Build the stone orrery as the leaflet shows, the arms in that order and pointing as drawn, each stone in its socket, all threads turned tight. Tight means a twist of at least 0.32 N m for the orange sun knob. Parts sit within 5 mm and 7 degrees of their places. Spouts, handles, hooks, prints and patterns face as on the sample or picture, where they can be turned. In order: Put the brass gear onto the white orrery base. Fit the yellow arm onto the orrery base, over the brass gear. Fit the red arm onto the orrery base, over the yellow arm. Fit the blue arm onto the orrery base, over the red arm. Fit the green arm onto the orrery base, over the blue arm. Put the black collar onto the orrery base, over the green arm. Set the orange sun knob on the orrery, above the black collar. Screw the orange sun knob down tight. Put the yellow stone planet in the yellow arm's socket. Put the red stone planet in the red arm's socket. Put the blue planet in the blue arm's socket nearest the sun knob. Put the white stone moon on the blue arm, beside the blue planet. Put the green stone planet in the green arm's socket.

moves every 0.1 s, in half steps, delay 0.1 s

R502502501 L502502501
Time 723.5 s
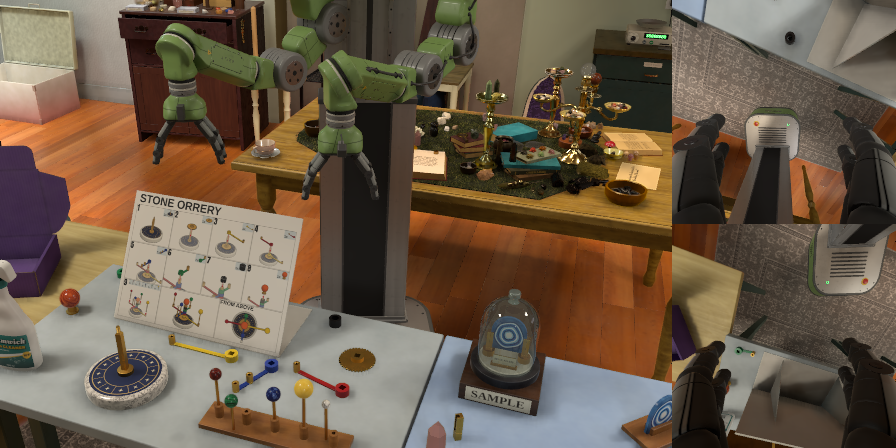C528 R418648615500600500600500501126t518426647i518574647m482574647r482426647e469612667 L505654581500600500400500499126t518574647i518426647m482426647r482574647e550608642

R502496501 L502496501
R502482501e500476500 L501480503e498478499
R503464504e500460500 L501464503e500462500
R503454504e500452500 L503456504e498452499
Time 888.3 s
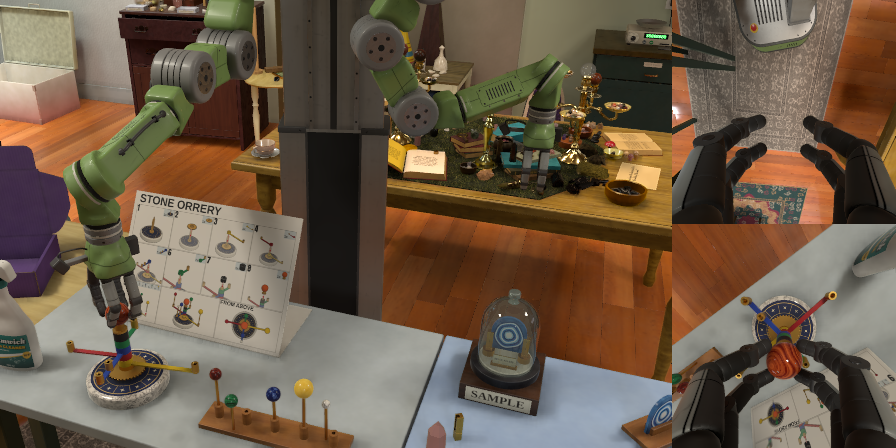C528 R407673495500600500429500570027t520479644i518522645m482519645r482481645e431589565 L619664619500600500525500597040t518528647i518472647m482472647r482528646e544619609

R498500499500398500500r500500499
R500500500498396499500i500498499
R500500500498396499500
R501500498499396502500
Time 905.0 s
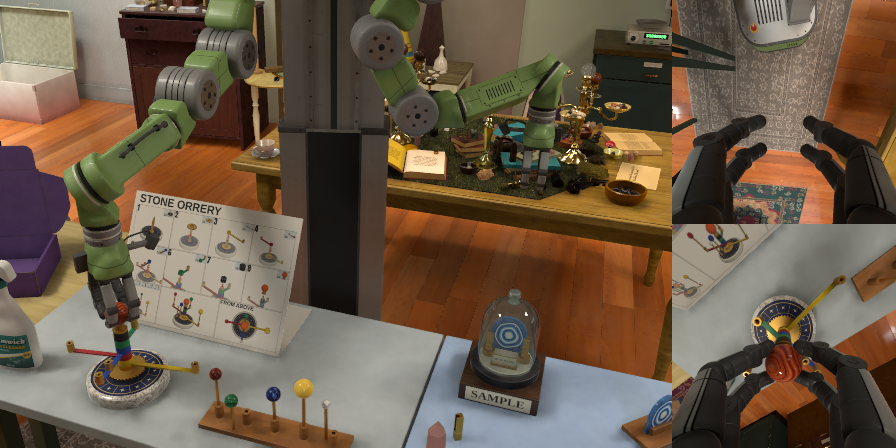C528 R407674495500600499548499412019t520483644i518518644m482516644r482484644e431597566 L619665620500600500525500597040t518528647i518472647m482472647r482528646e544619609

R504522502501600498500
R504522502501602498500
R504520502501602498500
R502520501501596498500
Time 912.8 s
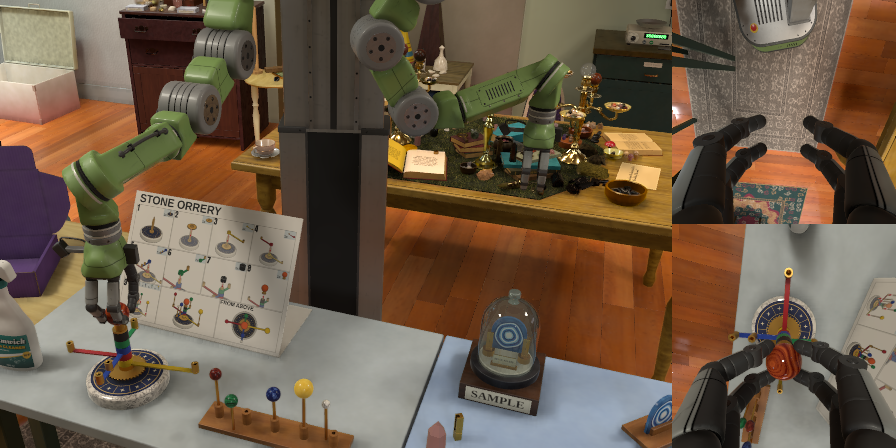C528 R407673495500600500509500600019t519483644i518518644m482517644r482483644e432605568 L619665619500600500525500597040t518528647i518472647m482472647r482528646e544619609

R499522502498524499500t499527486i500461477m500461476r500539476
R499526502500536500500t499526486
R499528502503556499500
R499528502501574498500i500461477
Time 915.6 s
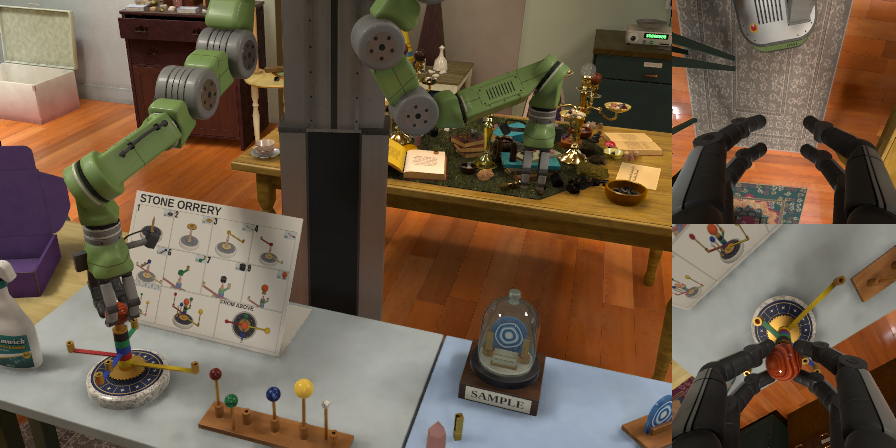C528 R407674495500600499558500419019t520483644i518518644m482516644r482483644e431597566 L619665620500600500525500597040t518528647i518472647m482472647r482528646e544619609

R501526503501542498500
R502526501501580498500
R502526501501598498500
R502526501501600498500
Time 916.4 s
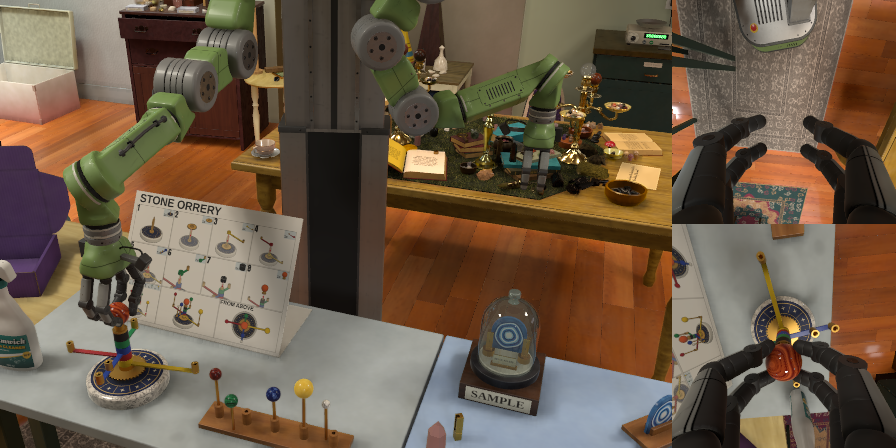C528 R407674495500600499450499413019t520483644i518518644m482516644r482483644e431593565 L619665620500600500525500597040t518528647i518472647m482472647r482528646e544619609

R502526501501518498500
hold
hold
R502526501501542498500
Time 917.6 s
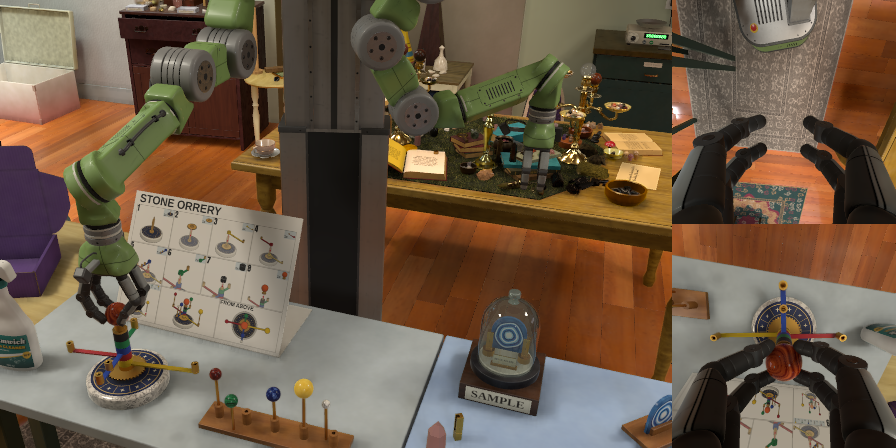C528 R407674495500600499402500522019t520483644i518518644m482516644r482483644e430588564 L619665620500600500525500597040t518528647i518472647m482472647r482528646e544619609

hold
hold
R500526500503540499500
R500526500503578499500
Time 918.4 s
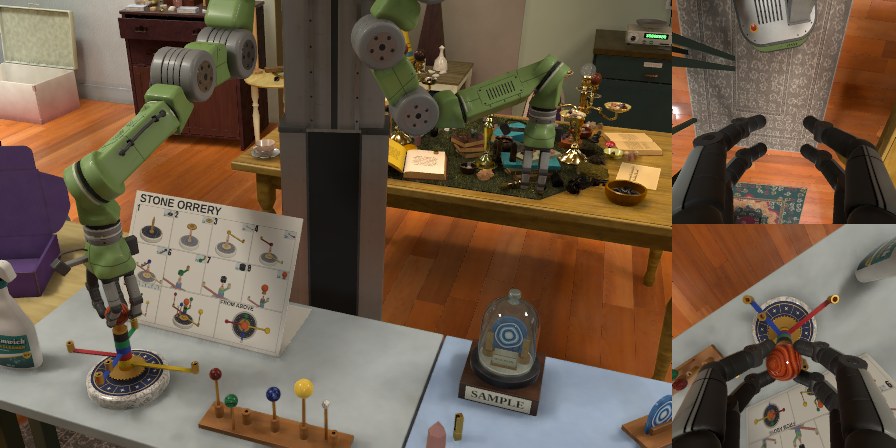C528 R407674495500600499442501581019t520484644i518518644m482517644r482483644e430588564 L619665620500600500525500597040t518528647i518472647m482472647r482528646e544619609

R500524500501518498500
hold
hold
R500512500t499520491i500469485m500470485r500531484
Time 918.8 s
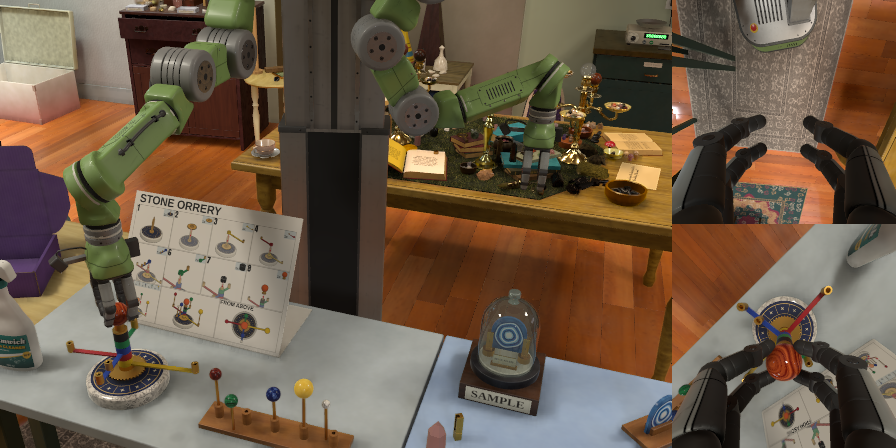C528 R407674495500600499448501585019t520484644i518518644m482517644r482484644e430588564 L619665620500600500525500597040t518528647i518472647m482472647r482528646e544619609

R500500500t500507497i500488496m500489496r500511496
R500498500t500499500i500500501m500500501r500500501
R500500500500496500500i500501500m500501500r500499500
R500500500499476502500t500499500i500501500m500501500
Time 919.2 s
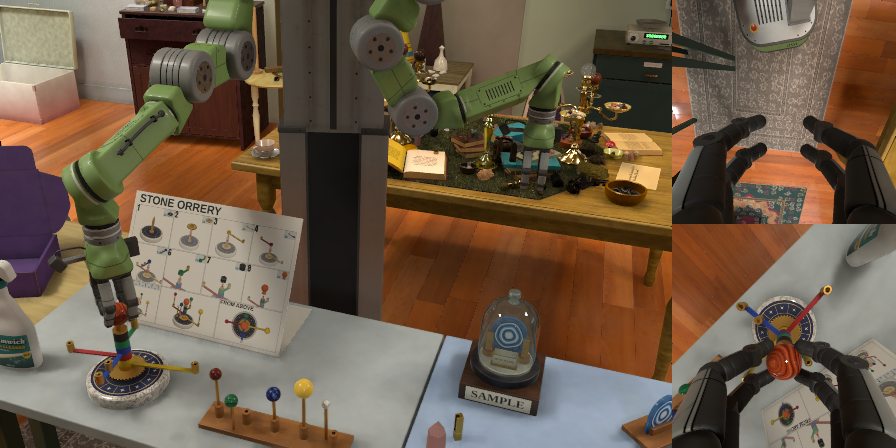C528 R407673495500600500447500585023t520481644i518520645m482519645r482481645e431588565 L619664619500600500525500597040t518528647i518472647m482472647r482528646e544619609

R500500500499452502500t500499499i500501499m500501499r500499499
R500502500498426499500
R500502500498408499500t499499499
R500500500500400500500t499499500
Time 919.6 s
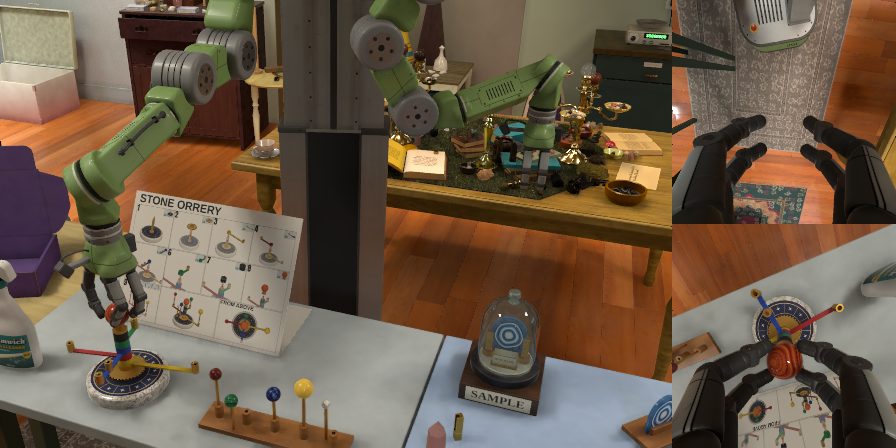C528 R407673495500600500412500548026t520480643i518522644m482520644r482480644e431590565 L619664619500600500525500597040t518528647i518472647m482472647r482528646e544619609

R500500500500396500500i500499500
R500500500500396500500
R500502500500396500500i500498500
R500502500500396500500
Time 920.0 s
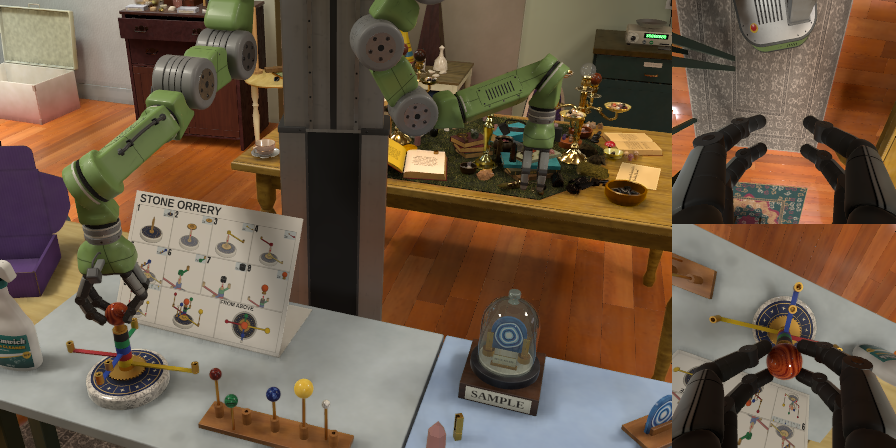C528 R407673495500600500404500472027t519480644i518522645m482520644r482480644e431592566 L619664619500600500525500597040t518528647i518472647m482472647r482528646e544619609

R500502500498396499500m500499500
R502502501498398499500
R502502501500398500500t501501501
R502502501500396500500r500502500
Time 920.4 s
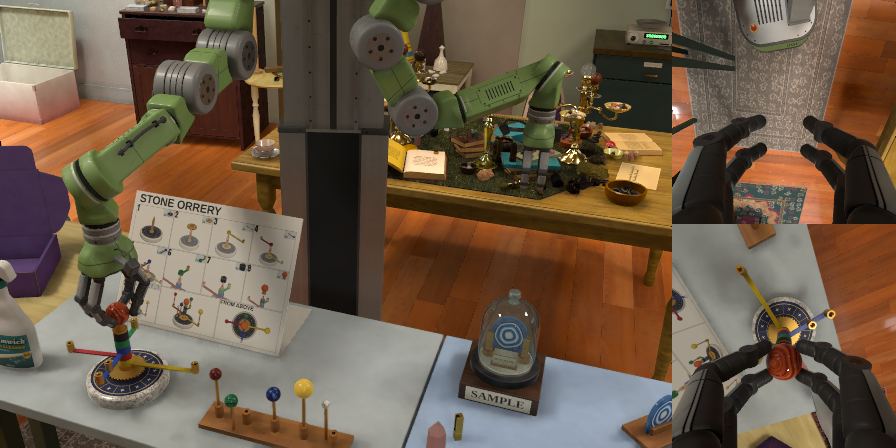C528 R407673495500600500451500413026t519479644i518521645m482520644r482479644e431595566 L619664619500600500525500597040t518528647i518472647m482472647r482528646e544619609

R502502501500396500500i500498499
R501502503500396500500i500499500m500499500
R502502501500396500500t500500499
R501502503500398500500r500503499
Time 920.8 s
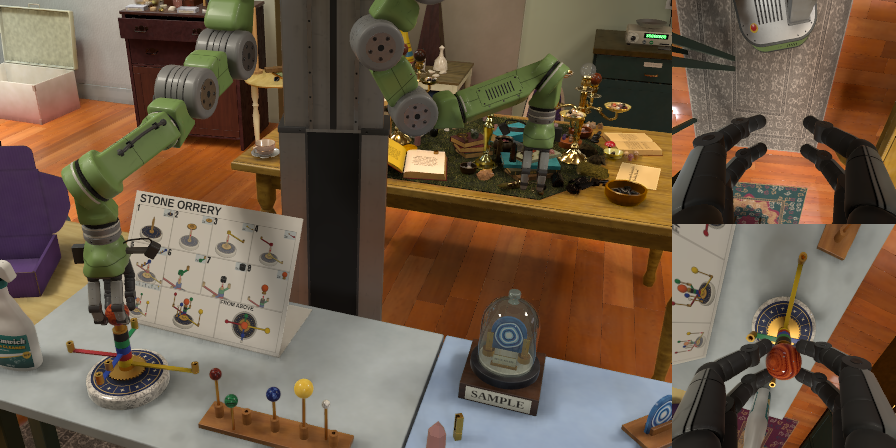C528 R407673495500600500527500404025t520480645i518521645m482520644r482479645e431597567 L619664619500600500525500597040t518528647i518472647m482472647r482528646e544619609

R501502503500398500500t499500499
R501502503500396500500
R501502503499396502500i500500499r500503499
R502502501499396502500
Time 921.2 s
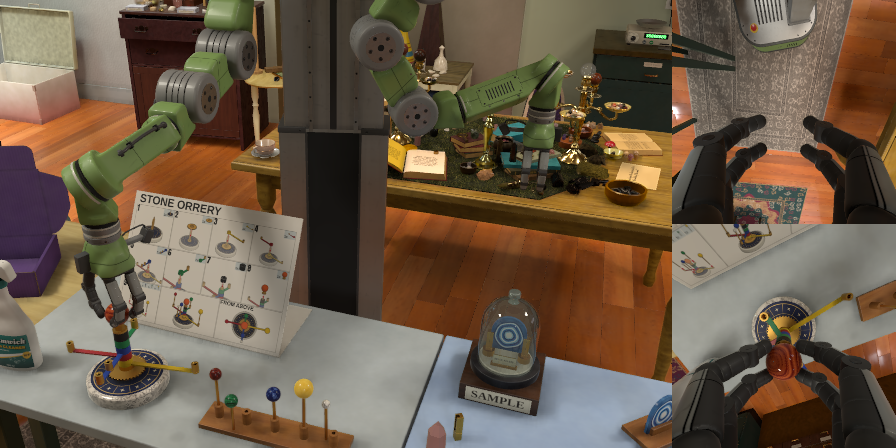C528 R407673495500600500586500450026t519480644i518521645m482520644r482479645e432600567 L619664619500600500525500597040t518528647i518472647m482472647r482528646e544619609

R502502501500396500500r500504499
R501502503500398500500
R499502502500398500500t501501500m500499499
R501502503500396500500
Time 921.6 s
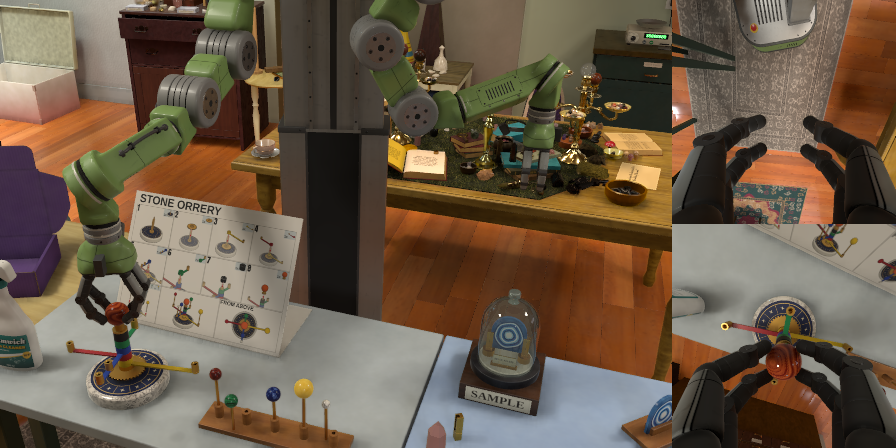C528 R407673495500600500597500525026t520480644i518521644m482520644r482480645e432602568 L619664619500600500525500597040t518528647i518472647m482472647r482528646e544619609

R501502503500396500500
R501502503500396500500
R501502503500396500500i500499501
R501502503500398500500
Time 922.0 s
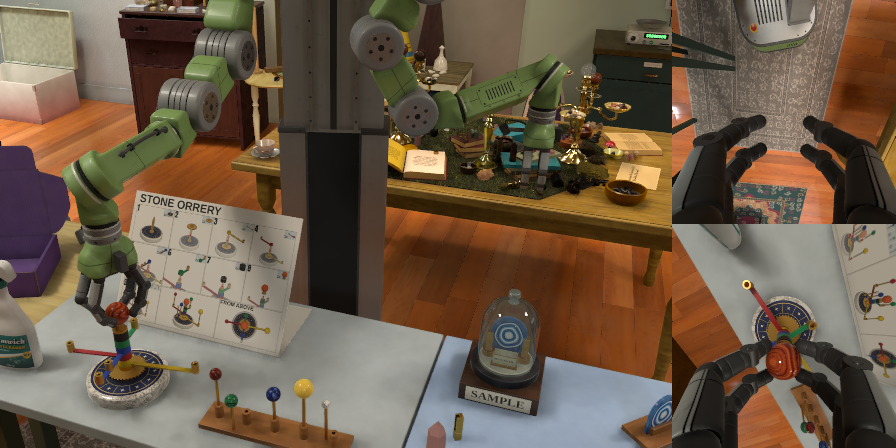C528 R407673495500600500551500586026t520480644i518522644m482520644r482480645e432604568 L619665619500600500525500597040t518528647i518472647m482472647r482528646e544619609

R499502502500404500500t499500500
R499502502500440500500i500499500
Rr500504499e503536504
R499502502498496499500m500498501
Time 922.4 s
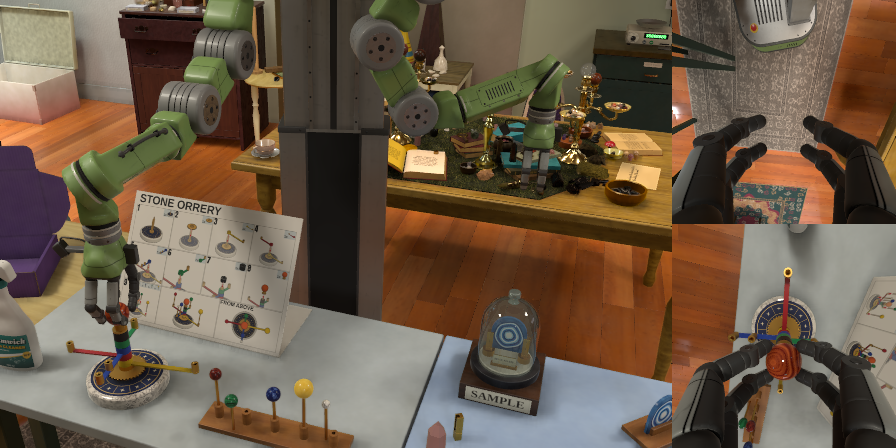C528 R407673495500600500508500600026t520480644i518521645m482520644r482480644e432605568 L619665619500600500525500597040t518528647i518472647m482472647r482528646e544619609

hold
Ri500499499
Rt499499502i500496500m500497501r500504500
Rt499508498i500483495m500484495r500516495
Rt499518494i500472489m500472488r500528488
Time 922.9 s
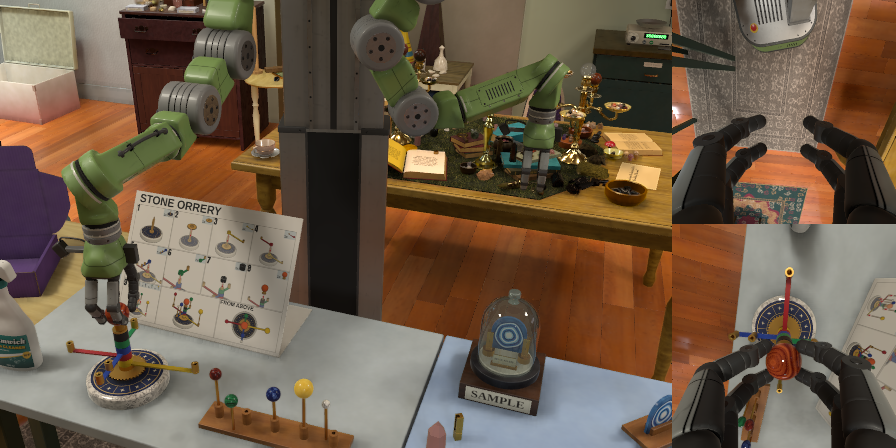C528 R407673495501600500508500600024t519480645i518520645m482518645r482481645e432605568 L619665619500600500525500597040t518528647i518472647m482472647r482528646e544619609

Rt499525488i500465481m500465480r500536480
R500504500499502502500t499519492i500472487m500472486r500530485
R500508500499506502500i500473487m500473486
R500514500500512500500t499519491i500471485m500471484r500531484
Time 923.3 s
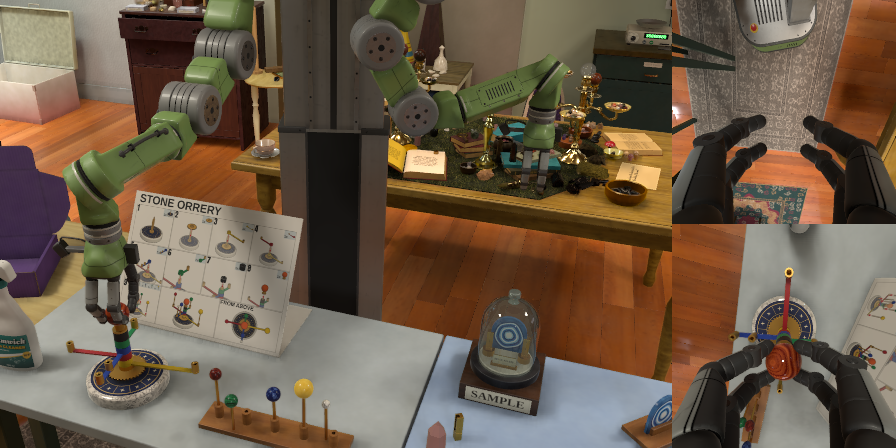C528 R407673495500600499509501600020t519482644i518518644m482517645r482483644e432605568 L619665619500600500525500597040t518528647i518472647m482472647r482528646e544619609

R500522500501524498500t499522489i500466482m500467481r500534481
R500526500501536498500t499525487i500463479m500463478r500538478
R499528502501556498500t499526486i500460476m500461476r500539476
R499526502501574498500
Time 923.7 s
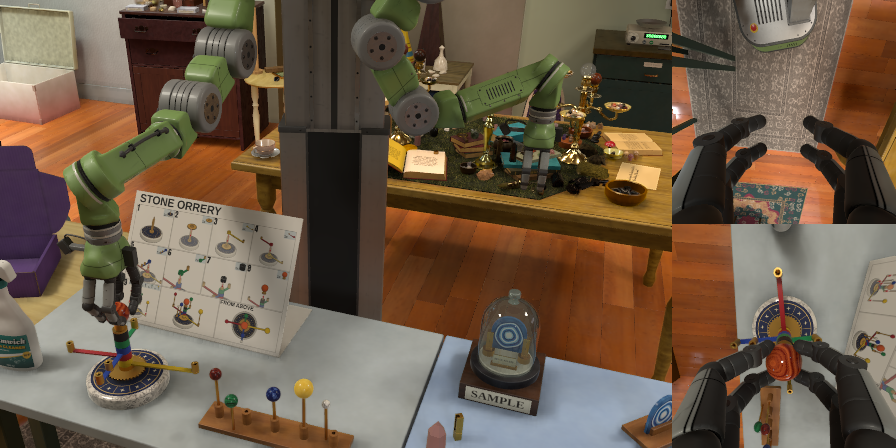C528 R407674495500600499536501593019t519483644i518518644m482517644r482483644e432604567 L619665620500600500525500597040t518528647i518472647m482472647r482528646e544619609

R499526502503584499500
R499526502503586499500
R501526503501584498500
R501526503501580498500
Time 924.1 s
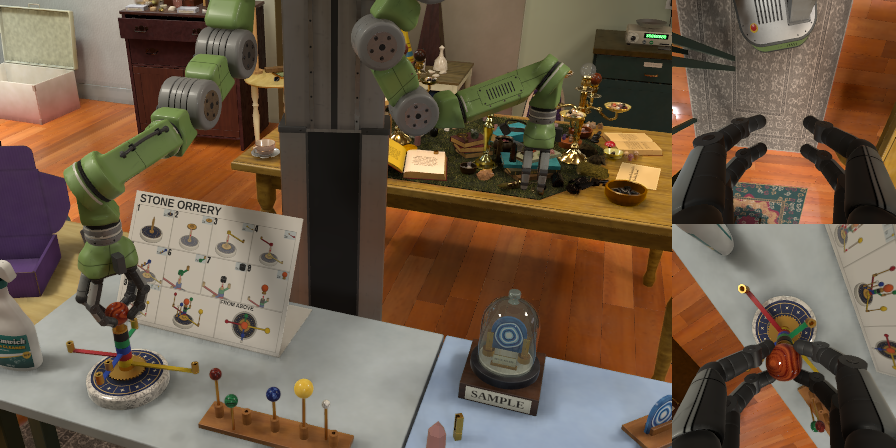C528 R407674495500600499583501555019t519483644i518518644m482516644r482483644e432603567 L619665620500600500525500597040t518528647i518472647m482472647r482528646e544619609

R501526503501560498500
R501526503503536499500
R501526503503518499500
hold
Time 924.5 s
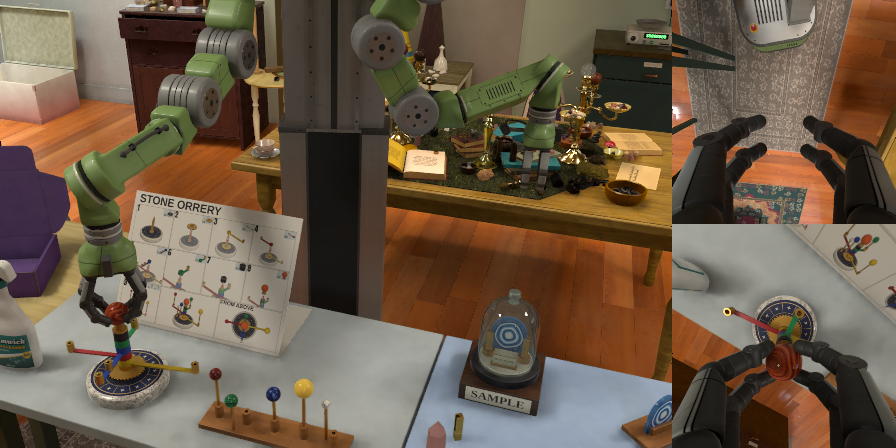C528 R407674495499600499596501527019t519483644i518518644m482516644r482483644e432602567 L619665620500600500525500597040t518528647i518472647m482472647r482528646e544619609

hold
R501526503501542498500
R501526503501584498500
R501526503501600498500
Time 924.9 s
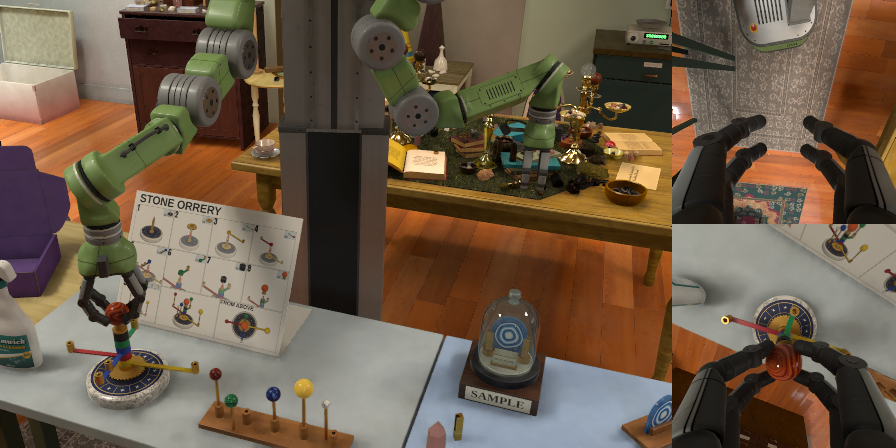C528 R407674495500600499600500497019t519483644i518518644m482516644r482483644e432601567 L619665620500600500525500597040t518528647i518472647m482472647r482528646e544619609

R501526503501602498500
R501526503502602496500
R501526503502596496500
R501526503501570498500
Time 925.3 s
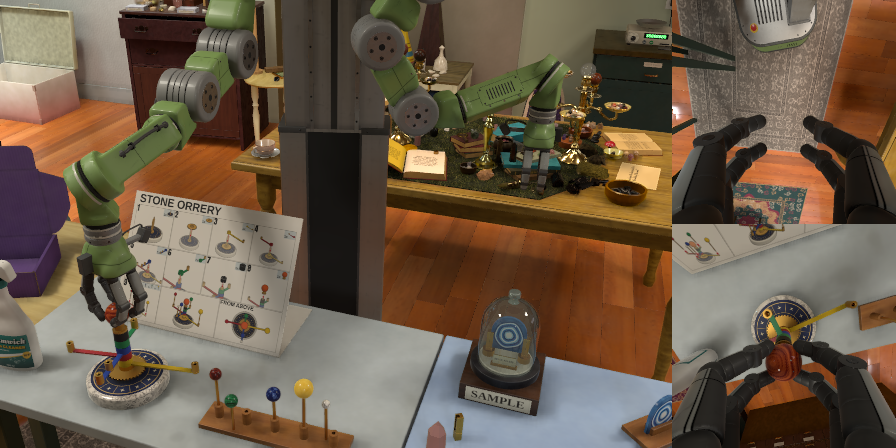C528 R407674495500600499572499431019t519483644i518518644m482516644r482483644e431598566 L619665620500600500525500597040t518528647i518472647m482472647r482528646e544619609

R501526503503540499500
R501526503503518499500
R501526503501506498500
hold
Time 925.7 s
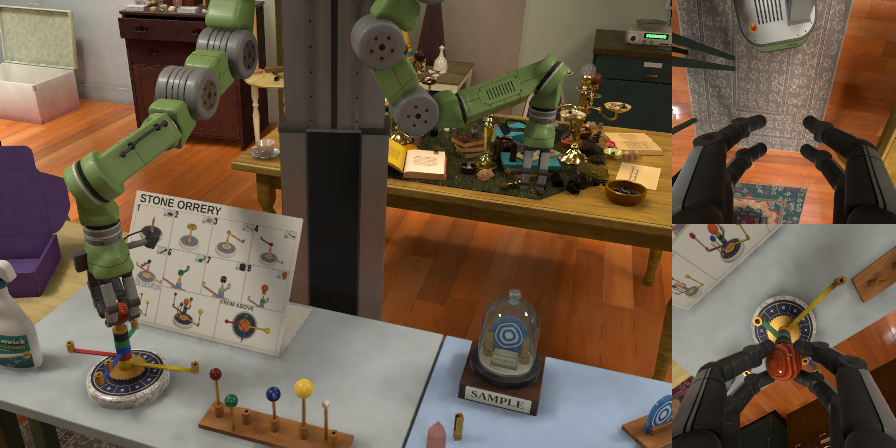C528 R407674495500600499558499419019t519483644i518518644m482516644r482483644e431598566 L619665620500600500525500597040t518528647i518472647m482472647r482528646e544619609

hold
R502526501501542498500
R502526501501584498500
R501526503501600498500
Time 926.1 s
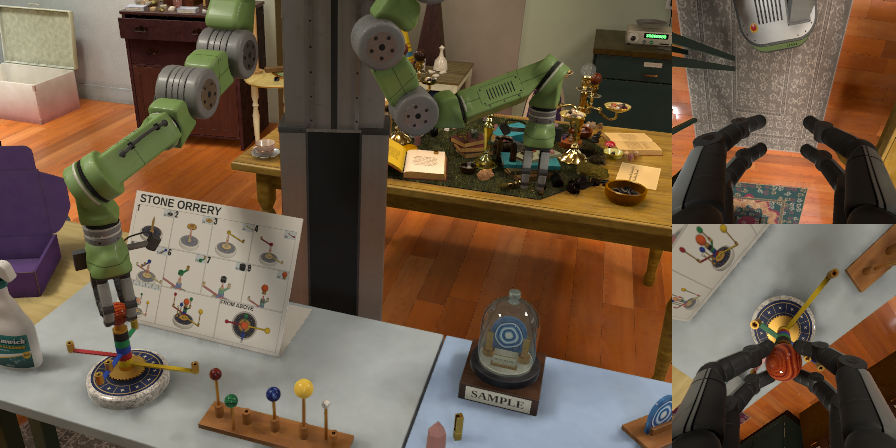C528 R407674495500600499532499405019t519483644i518518644m482516644r482483644e431597566 L619665620500600500525500597040t518528647i518472647m482472647r482528646e544619609

R501526503501602498500
R502526501501602498500
R502526501501596498500
R502526501501570498500
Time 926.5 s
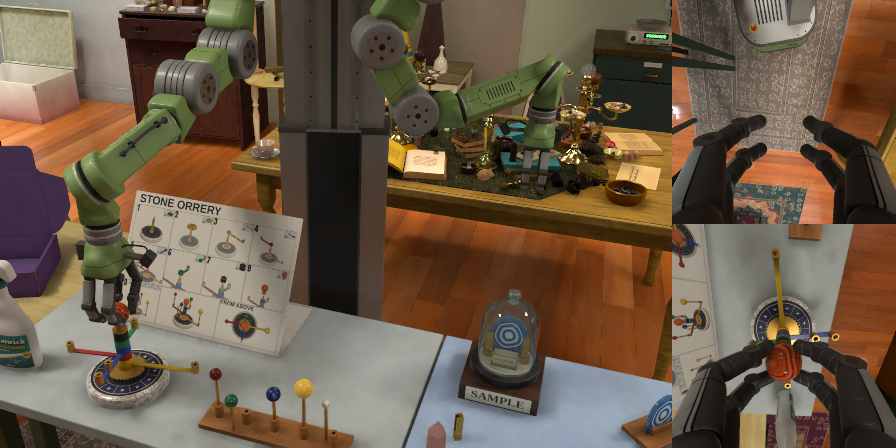C528 R407674495499600499460499408019t519483644i518518644m482516644r482483644e431594566 L619665620500600500525500597040t518528647i518472647m482472647r482528646e544619609

R502526501501540498500
R502526501501518498500
hold
hold
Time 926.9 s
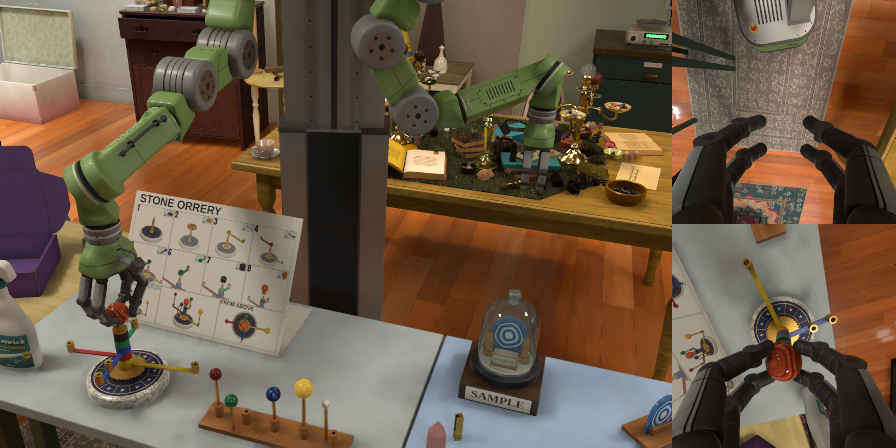C528 R407674495500600499444499417019t519483644i518518644m482516644r482483644e431593565 L619665620500600500525500597040t518528647i518472647m482472647r482528646e544619609

R502526501501544498500
R502526501501586498500
R502524501501600498500
R502524501501602498500
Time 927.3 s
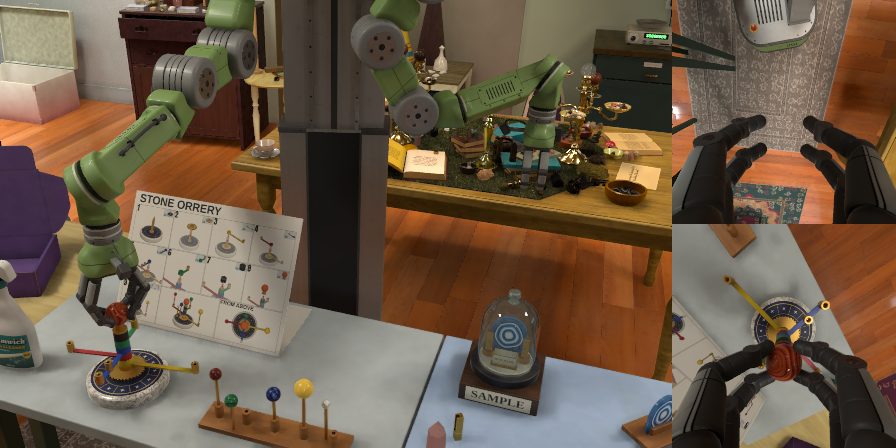C528 R407674495500600499411499454019t519483644i518518644m482516644r482483644e431591565 L619665620500600500525500597040t518528647i518472647m482472647r482528646e544619609

R502526501501602498500
R502524501501596498500
R502524501501570498500
R502524501501540498500
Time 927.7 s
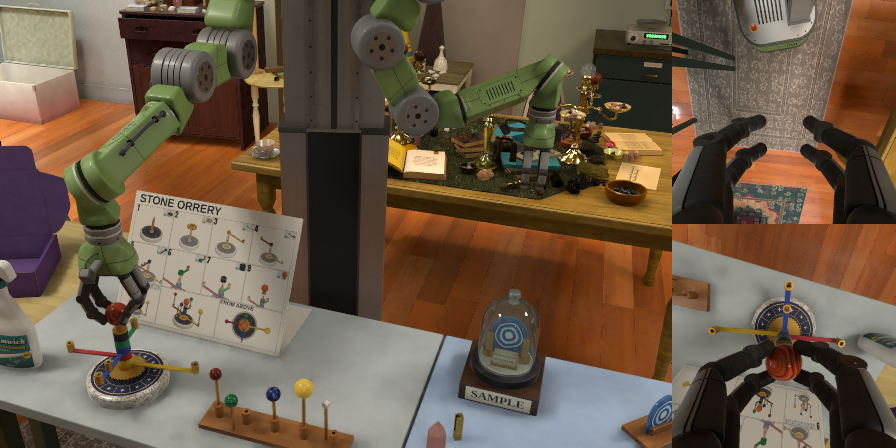C528 R407674495500600499401500517019t519483644i518518644m482516644r482483644e431588564 L619665620500600500525500597040t518528647i518472647m482472647r482528646e544619609

R502524501501518498500
hold
hold
R500524500503540499500
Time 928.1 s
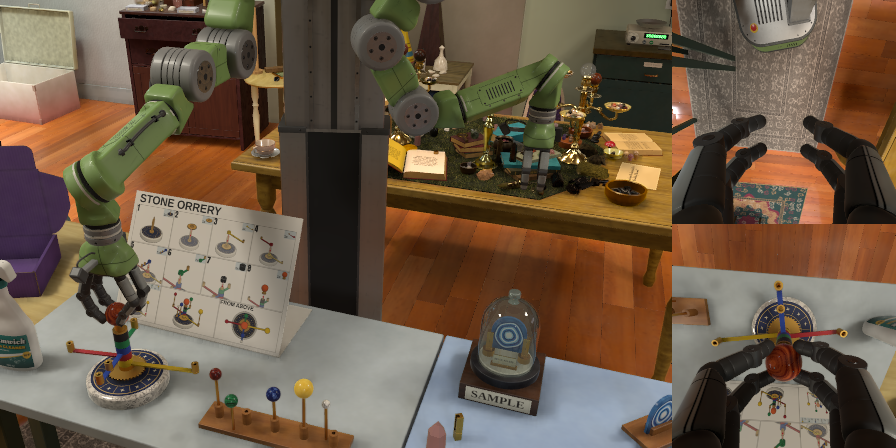C528 R407674495500600499403500525019t519483644i518518644m482516644r482483644e430588564 L619665620500600500525500597040t518528647i518472647m482472647r482528646e544619609

R500524500503580499500
R500524500501594498500
R500524500501590498500
R500524500501566498500
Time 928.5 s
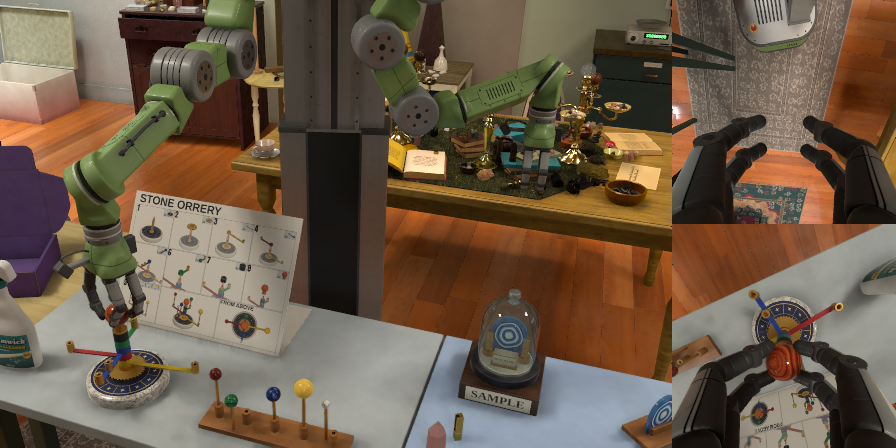C528 R407674495500600499436501577019t519483644i518518644m482516644r482483644e430588564 L619665620500600500525500597040t518528647i518472647m482472647r482528646e544619609

R500524500500538500500
Re505552512
R500524500503506499500
Re504550513
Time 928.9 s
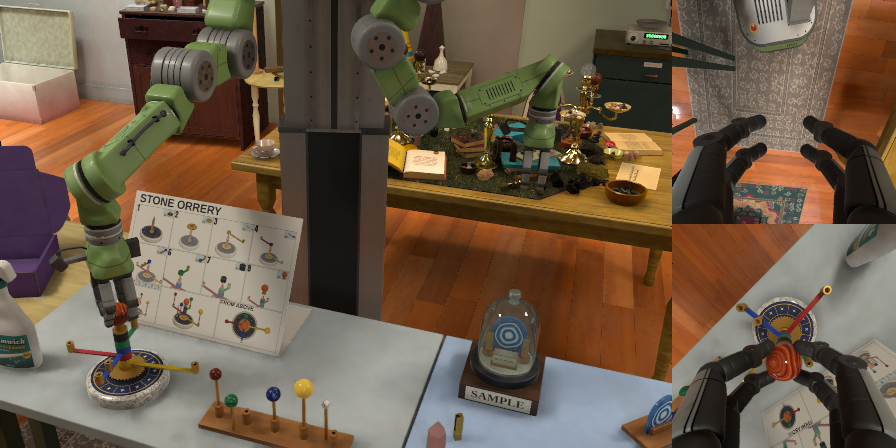C528 R407674495500600499450500586019t519483644i518518644m482516644r482483644e431588564 L619665620500600500525500597040t518528647i518472647m482472647r482528646e544619609

Re505552516
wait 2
R500510500t499519491i500469484m500470484r500531484
R500500500t500507497i500488496m500489496r500511496
R500498500t500499500i500500501m500500501r500500501
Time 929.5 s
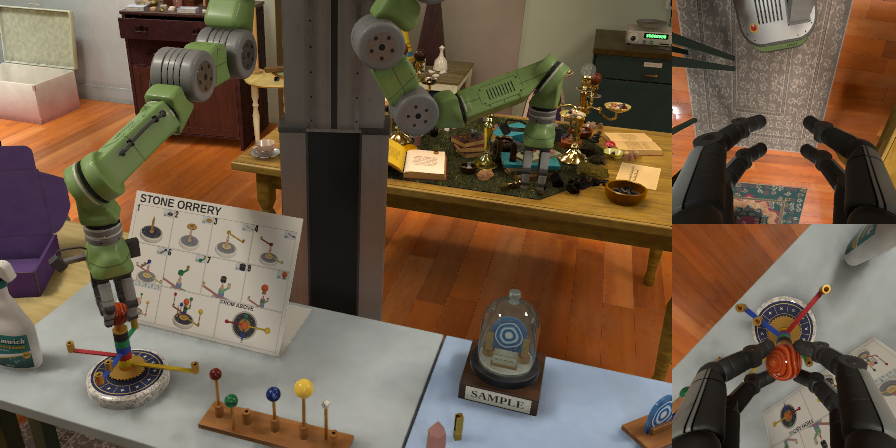C528 R407674495500600500450500587020t519483644i518518644m482517644r482483644e431588564 L619665620500600500525500597040t518528647i518472647m482472647r482528646e544619609

R500498500498496499500i500501500m500501500r500499500
R500500500498476499500t500499500i500501500m500501500r500499500
R500500500498452499500t500499500m500500499
R500500500499426502500
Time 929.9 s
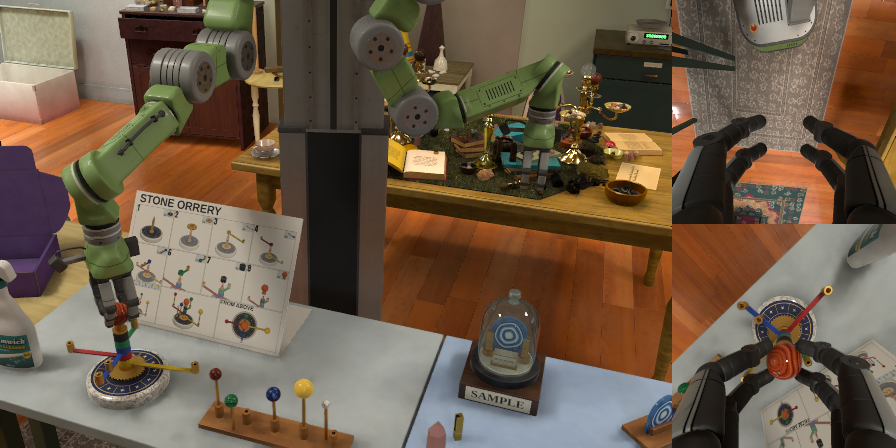C528 R407673495501600500439500580025t520481644i518521645m482519645r482481645e431589565 L619664619500600500525500597040t518528647i518472647m482472647r482528646e544619609

R500500500499406502500i500499499r500500499
R500500500500398500500
R500502500500396500500t499500499i500498499
R500500500498396499500
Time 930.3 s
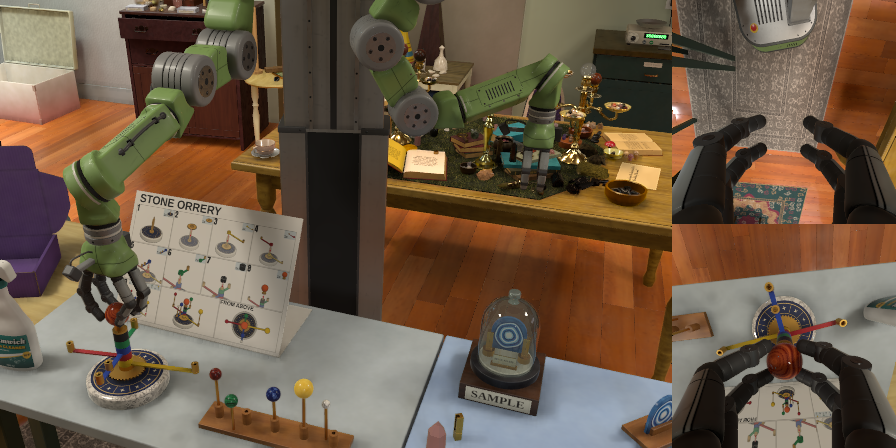C528 R407673495500600500402500522026t520480644i518522645m482520644r482480644e431591565 L619664619500600500525500597040t518528647i518472647m482472647r482528646e544619609

R500500500498396499500m500499499
R500500500500396500500i500497499r500501500
R500500500500396500500m500498499
R502500501500396500500r500502500
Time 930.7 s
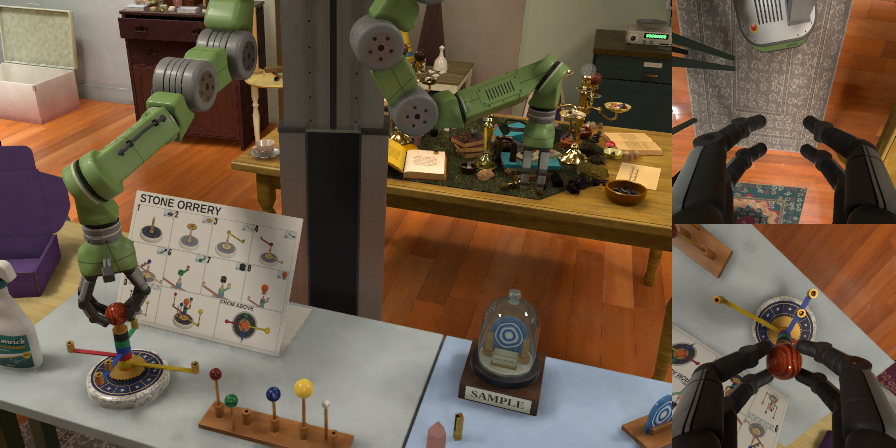C528 R407673495500600500415500447026t519479643i518521644m482520644r482480644e431594566 L619664619500600500525500597040t518528647i518472647m482472647r482528646e544619609

R502502501500396500500m500498500
R502502501500398500500t500501500
R502500501498396499500
R502500501498396499500r500503499
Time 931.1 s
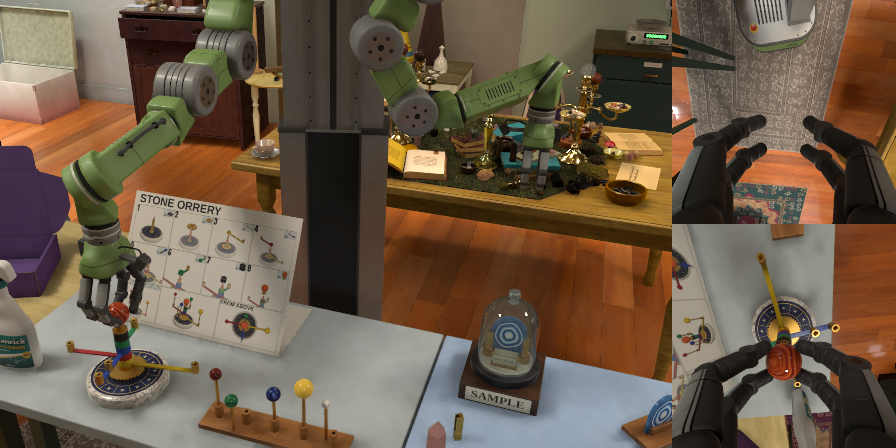C528 R407673495500600500477500403026t519479643i518521644m482519644r482480644e431596567 L619664619500600500525500597040t518528647i518472647m482472647r482528646e544619609

R502502501500396500500i500497499
R501502503499396502500t501501500
R501502503499396502500
R501502503500396500500i500497500r500504499
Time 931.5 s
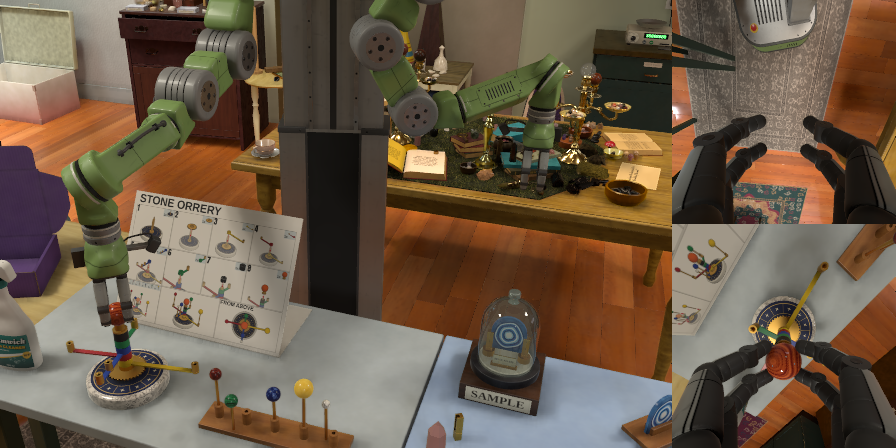C528 R407673495500600499552499415025t520479644i518520644m482519644r482480644e432599567 L619664619500600500525500597040t518528647i518472647m482472647r482528646e544619609

R501502503500398500500t500502500
R501502503500396500500
R501502503500396500500
R501502503500396500500
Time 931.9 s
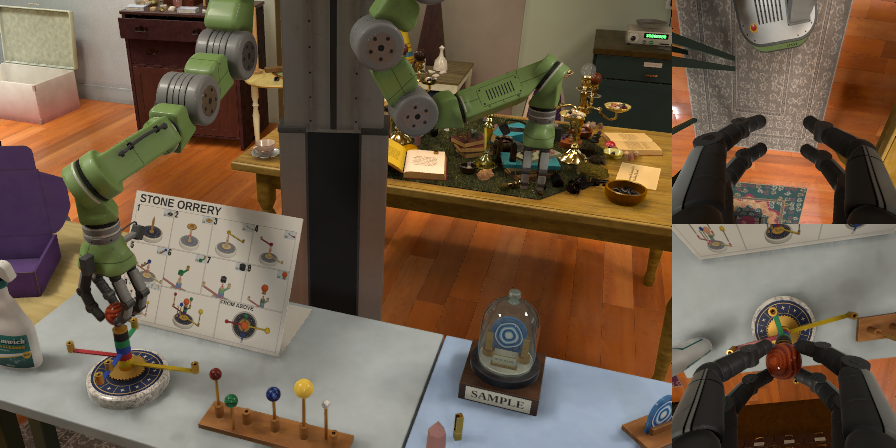C528 R407673495500600500597500476025t520480644i518520645m482519644r482480644e432601567 L619665619500600500525500597040t518528647i518472647m482472647r482528646e544619609

R501502503499396502500
R501502503499396502500t499501499i500497499
R501502503500396500500r500504498
R501502503500396500500t499502499
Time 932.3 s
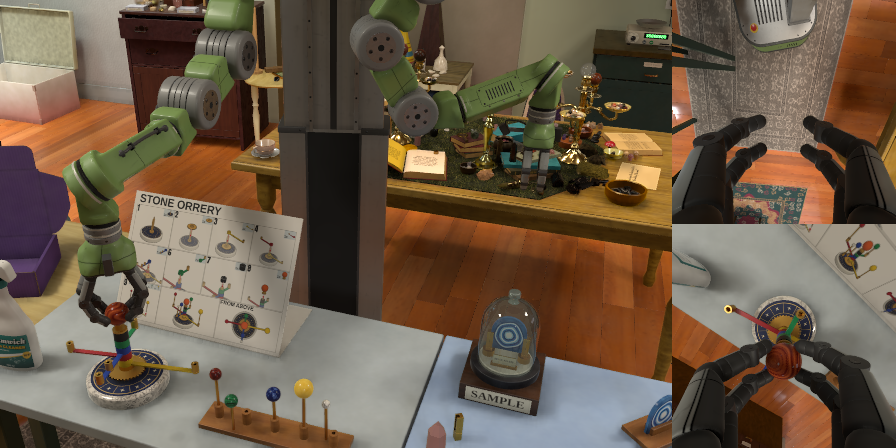C528 R407673495500600500586500551025t519480644i518520645m482519644r482480644e432603568 L619665619500600500525500597040t518528647i518472647m482472647r482528646e544619609

R499502502500396500500m500498499r500505498
R499502502500396500500
R499502502500404500500r500505499
R499502502497440501500t500503499
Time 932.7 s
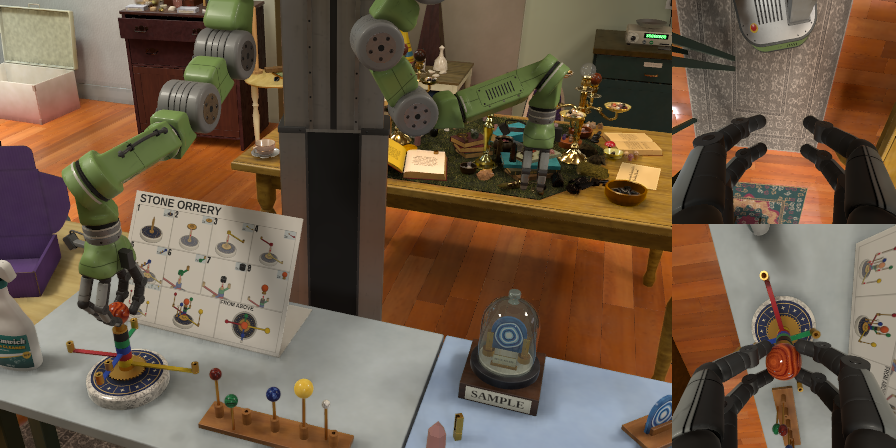C528 R407673495500600500525500597025t519480644i518520644m482519644r482480644e432605568 L619665619500600500525500597040t518528647i518472647m482472647r482528646e544619609

Re501536503
R499502502500498500500
hold
R500502500500500500500
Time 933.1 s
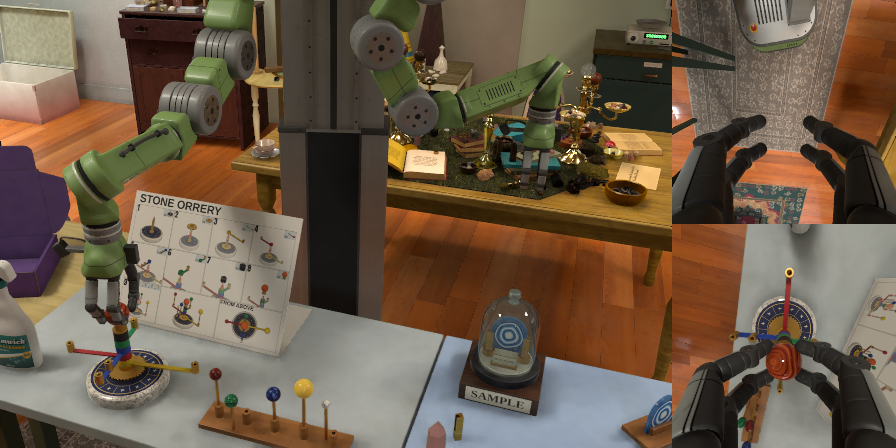C528 R407673495500600500508500600024t519480643i518520644m482519644r482481644e432605568 L619665619500600500525500597040t518528647i518472647m482472647r482528646e544619609

Rt499500502i500496500m500497501r500504500
Rt499510498i500481494m500482494r500518494
R501502503t499518493i500469486m500470487r500529487
Rt500524489i500464481m500464481r500535481
Rt500519492i500472486m500472486r500529486
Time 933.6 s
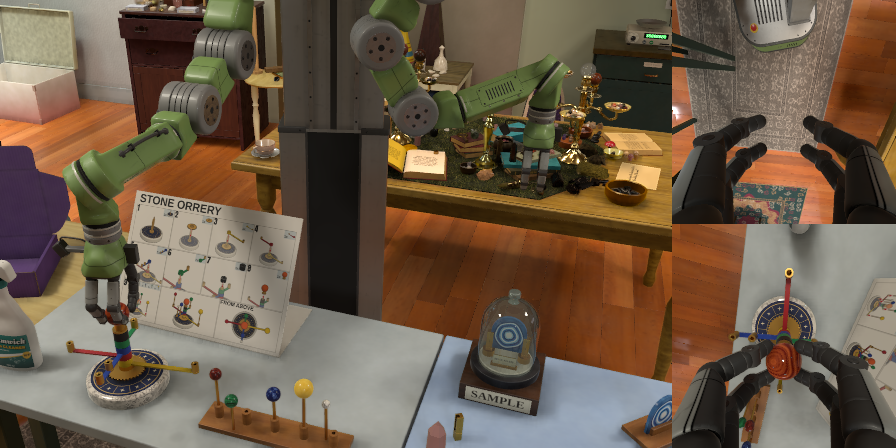C528 R407673495500600500508500600021t519481644i518518644m482517644r482482644e432605568 L619665619500600500525500597040t518528647i518472647m482472647r482528646e544619609

R500508500500506500500t500520491i500470485m500471485r500530485
R500516500500512500500t499523489i500466482m500467482r500534482
R499522502500524500500t499525487i500462478m500463478r500538478
R499528502501536498500t499526486i500460476m500462476r500539476
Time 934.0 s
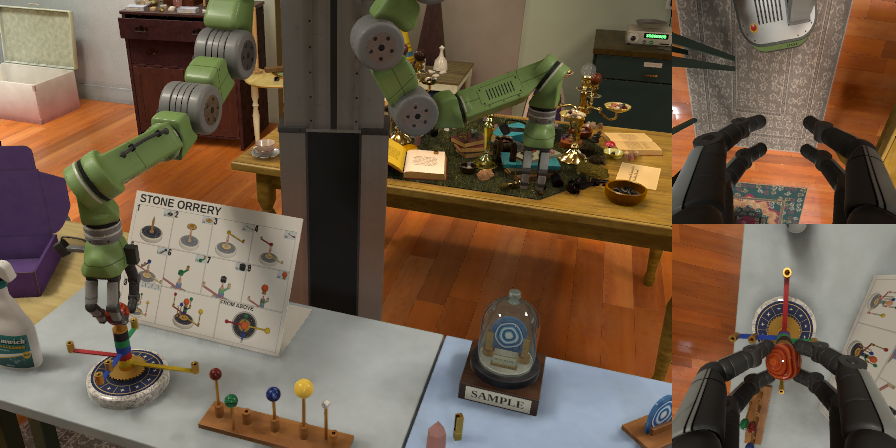C528 R407673495500600499514501599020t519482644i518518644m482517644r482483644e432605568 L619665620500600500525500597040t518528647i518472647m482472647r482528646e544619609

R499528502501556498500
R499528502501574498500
R499528502501584498500
R499526502501584498500
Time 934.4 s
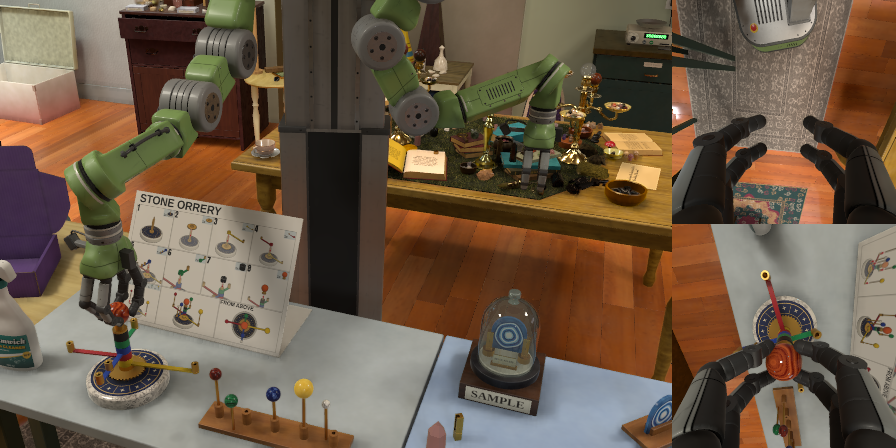C528 R407674495500600499556501583019t520483644i518518644m482516644r482484644e432604567 L619665620500600500525500597040t518528647i518472647m482472647r482528646e544619609

R499526502501584498500
R499526502502582496500
R501526503502562496500
R501526503503536499500
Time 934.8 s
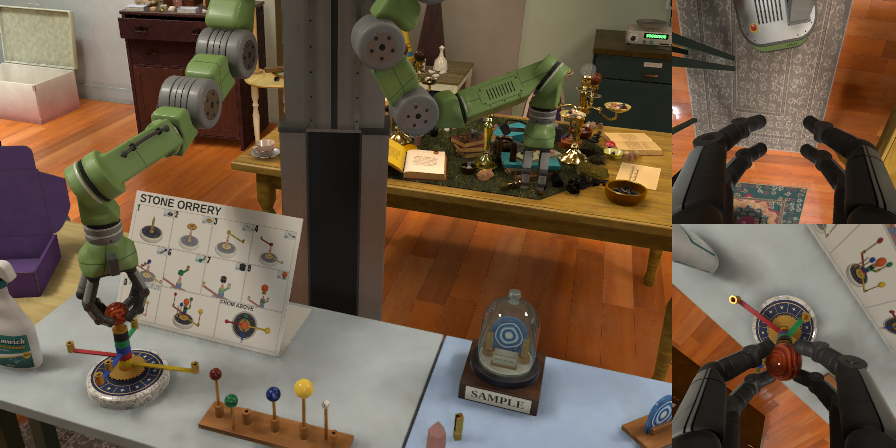C528 R407674495500600499593501537019t520483644i518518644m482516644r482483644e432602567 L619665620500600500525500597040t518528647i518472647m482472647r482528646e544619609

R501526503503516499500
hold
R501526503501502498500
hold
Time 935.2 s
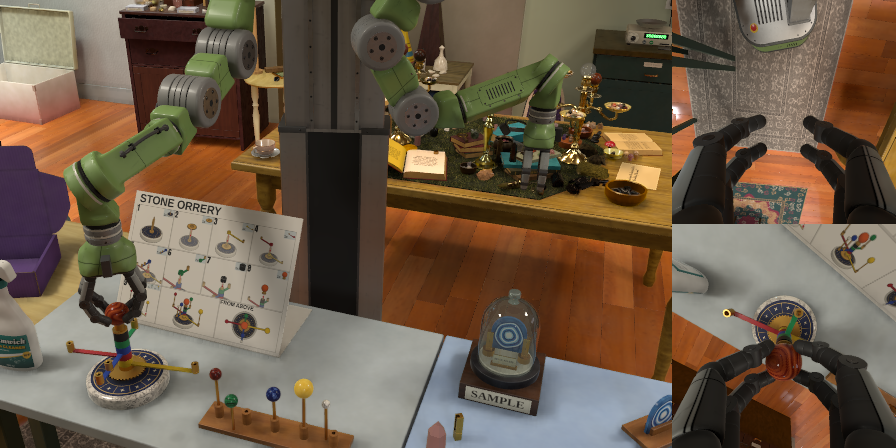C528 R407674495500600499596501527019t520483644i518518644m482516644r482483644e432602567 L619665620500600500525500597040t518528647i518472647m482472647r482528646e544619609

R501526503501508498500
R501526503501542498500
R501526503501580498500
R501526503501598498500
